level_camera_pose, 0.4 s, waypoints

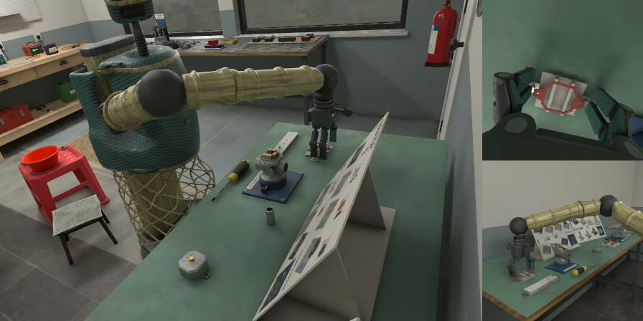R 205 549 945, 0 100 0, -49 0 -87, 98. Camera 574, -7 51 86, 99 13 0
R551637486500600500451500413098

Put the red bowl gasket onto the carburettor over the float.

R551637486500600500451500413090
